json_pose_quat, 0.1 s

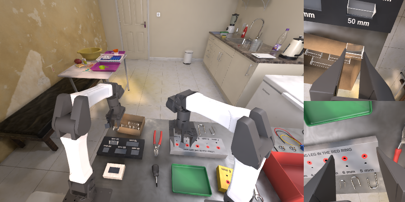R 273 -109 120, -6 -7 -100, -1 100 -7, 75. L 374 264 93, 1 0 -100, 6 100 0, 29. Camera -74 8 658, 78 7 -62, 9 -100 0
{"right": {"position": [0.273, -0.109, 0.120], "rotation": [0.031, 0.002, -0.999, 0.037], "gripper": 0.075}, "left": {"position": [0.374, 0.264, 0.093], "rotation": [0.005, 0.028, 1.000, -0.001], "gripper": 0.029}}

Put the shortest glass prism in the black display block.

{"right": {"rotation": [0.031, 0.002, -0.999, 0.038]}, "left": {"position": [0.339, 0.276, 0.090], "rotation": [0.010, 0.020, 1.000, -0.002], "gripper": 0.026}}
